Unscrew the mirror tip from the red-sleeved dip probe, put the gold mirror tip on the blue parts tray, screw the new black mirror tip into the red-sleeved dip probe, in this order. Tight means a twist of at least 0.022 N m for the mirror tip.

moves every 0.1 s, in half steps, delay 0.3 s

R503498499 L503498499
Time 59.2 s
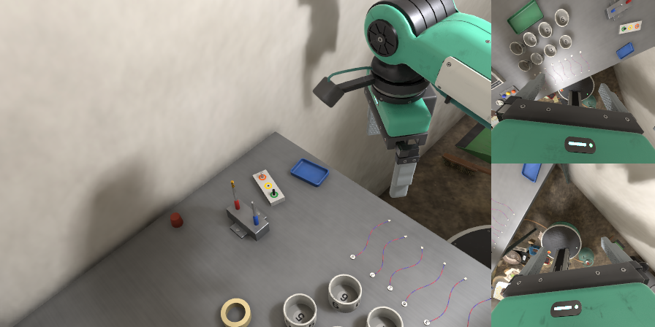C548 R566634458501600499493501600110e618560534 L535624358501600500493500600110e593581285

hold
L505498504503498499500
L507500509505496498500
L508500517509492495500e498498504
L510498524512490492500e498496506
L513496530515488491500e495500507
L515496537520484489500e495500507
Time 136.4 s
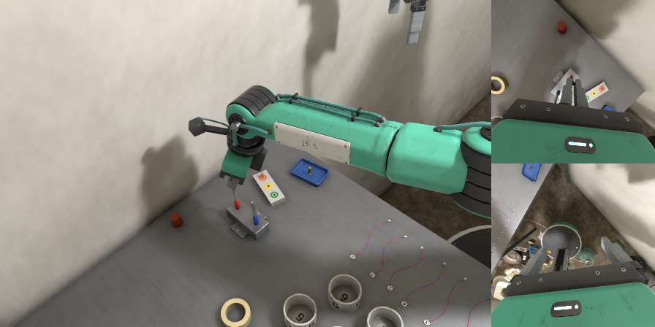C548 R565634458501600499493501600110e618560534 L473678398474596514549500587005e566615339

L506500496499558502500
L506500496500532500500
hold
hold
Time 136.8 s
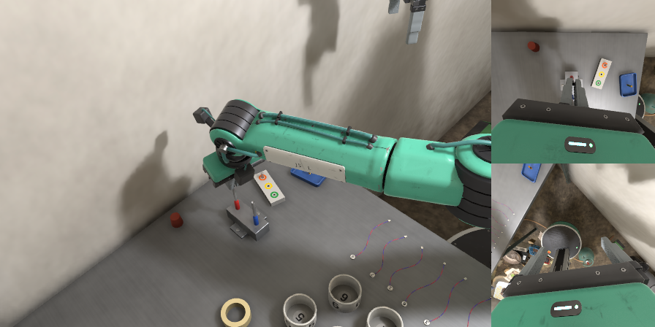C548 R565634458501600499493501600110e618560534 L473678398487596527590500544005e566620344

L506500496498498499510
hold
hold
L504496495500482500500
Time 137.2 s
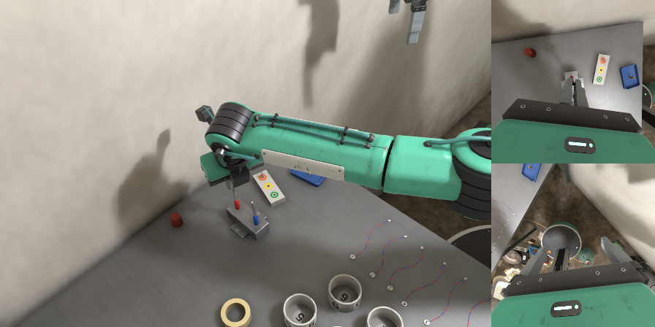C548 R566634458501600499493501600110e618559534 L473678398489596527592500540015e566621347

L503496497502454501500
L503496497502430501500e501474468
L505496498500414500500
L504494500500404500500
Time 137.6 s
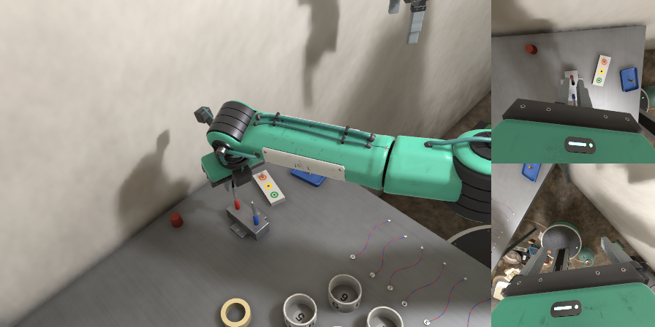C548 R565634458501600499493501600110e618560534 L473678398486596525587500550015e566620345

L504496502501398498500
L504498500503396499500
L503498497502396501500e502494566
L503498497500406500500
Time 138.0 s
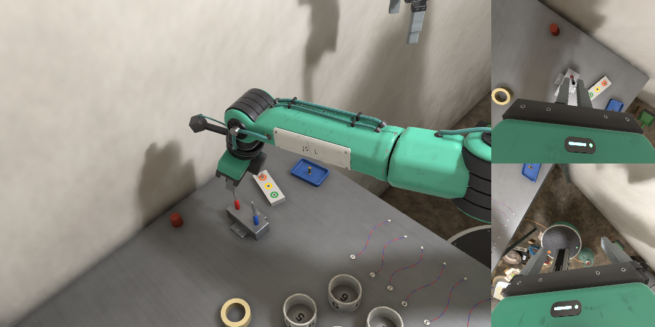C548 R566634458501600499493501600110e618559534 L474678398472596507527500596015e566613342

L504496500500420500500
L505498498500440500500
L506500496500464500500
L504498495500482500485
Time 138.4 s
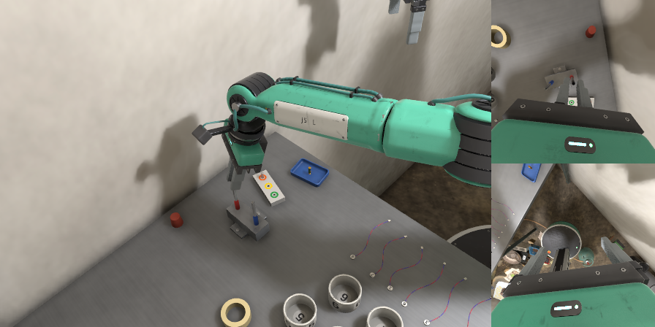C548 R566634458501600499493501600110e618560534 L473678398473596489463500593015e567612352

hold
hold
L505498498
L505498498502514501500
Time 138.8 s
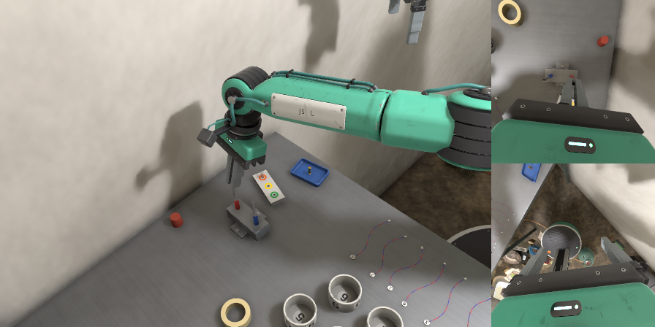C548 R566634458501600499493501600110e618560534 L473678398477596483441500581005e568616363

L505498498502540501500
L505498498500570500500e490482437
L503498497500596500500
L505498498500608500500e496500433
